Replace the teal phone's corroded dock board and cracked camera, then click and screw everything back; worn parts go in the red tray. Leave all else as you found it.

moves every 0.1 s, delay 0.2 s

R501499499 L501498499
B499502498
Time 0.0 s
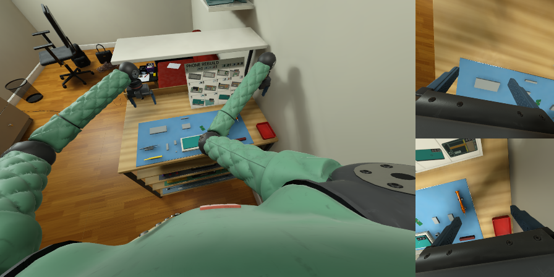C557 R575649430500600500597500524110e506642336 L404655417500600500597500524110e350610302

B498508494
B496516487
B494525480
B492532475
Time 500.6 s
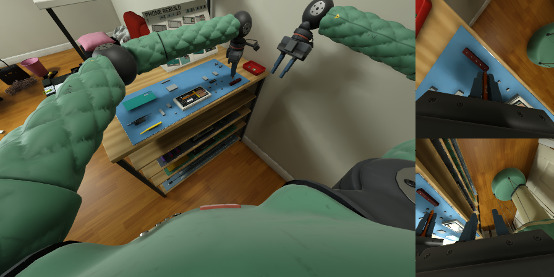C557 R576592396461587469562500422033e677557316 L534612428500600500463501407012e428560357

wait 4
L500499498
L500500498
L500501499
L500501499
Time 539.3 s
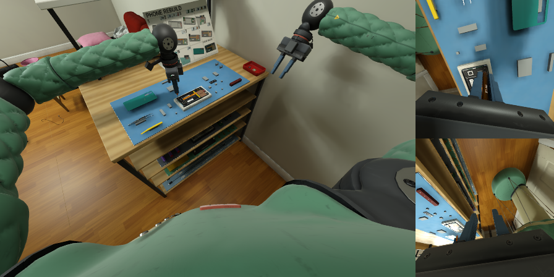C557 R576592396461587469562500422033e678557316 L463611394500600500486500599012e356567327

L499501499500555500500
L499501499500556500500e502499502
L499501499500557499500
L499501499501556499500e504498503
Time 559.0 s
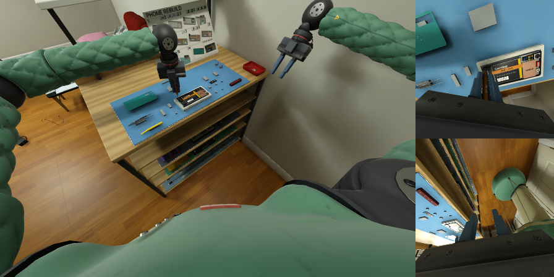C557 R576592396461587469562500422033e678557316 L463611394500600500597500525012e355561327

L499499499501446500500e503504502
L499499499501446500500
L500498499500445500500
L500499499500448500500e503506502
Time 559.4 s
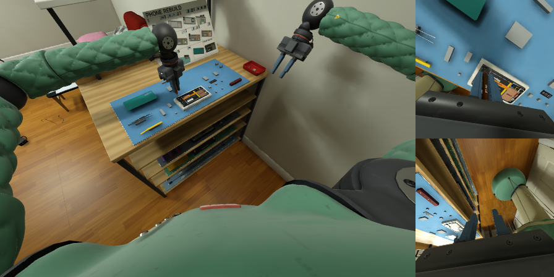C557 R576592396461587469562500422033e678557316 L463611394500600500547500588012e355562327

L500499499500463500500
L499498499500482500500
L499499499500493500500
L499498499
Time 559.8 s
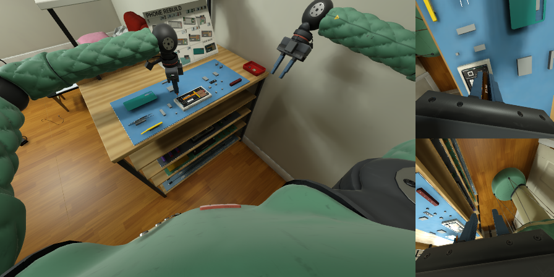C557 R576592396461587469562500422033e678557316 L463611394500600500478500597012e355563327

hold
hold
L500500498
L500502498500505500500
L499502499500525500500
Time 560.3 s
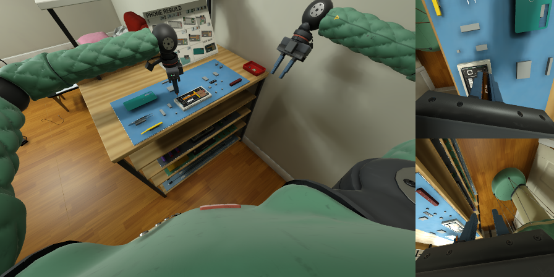C557 R576592396461587469562500422033e678557316 L463611394500600500472500596012e355563327

L499501499500545500500e502500502
L499501499500553499500
L499502499500555500500e502499502
L499501499500556500500
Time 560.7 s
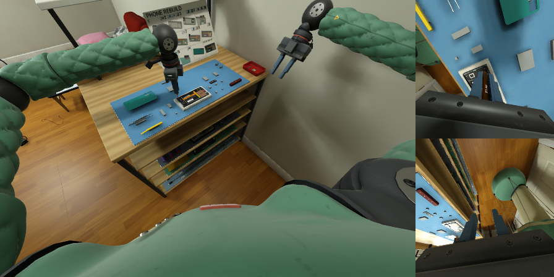C557 R576592396461587469562500422033e678557316 L463611394500600500506500600012e355563328

L499501499501556500500e502498502
L499502499501555500500
L499502499500555500500
L499501499500556500500e504500503
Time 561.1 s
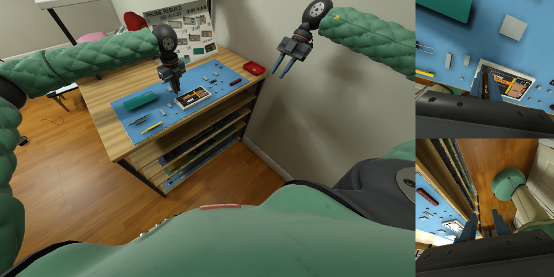C557 R576592396461587469562500422033e678557316 L463611394500600500578500563012e355561328

L499501499500557500500
L499502499500556500500e502499502
L499502499500555500500
L500501498500555500500
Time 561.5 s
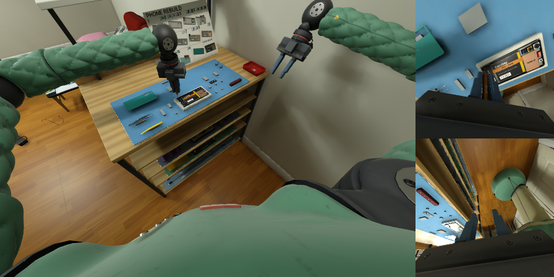C557 R576592396461587469562500422033e678557316 L463611394500600500599500485012e355560328

L500501498500556500500e502499502
L500502499500555499500
L499502499500556499500
L499501498500556500500e504501503
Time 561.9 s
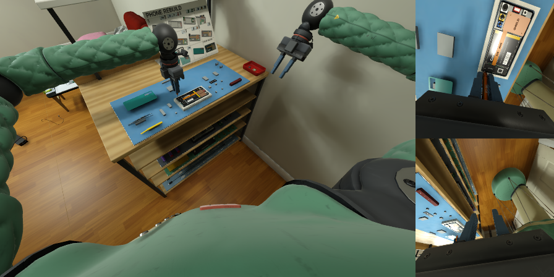C557 R576592396461587469562500422033e678557316 L463611394500600500556500417012e355558328

L500501498500557500500
L500502499500555500500e505500504
L500501499500556500500
L499501498500556499500
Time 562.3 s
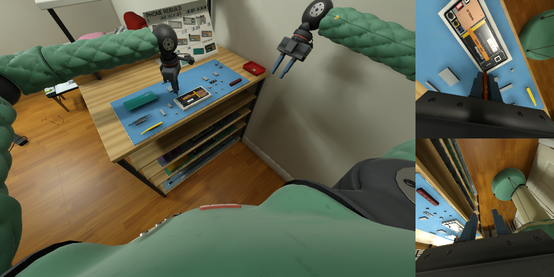C557 R576592396461587469562500422033e678557316 L463611394500600500477500403012e355558328

L499502498500557499500e503502502
L499502498500555500500
L500502498500555500500
L499501499500555500500e505500504
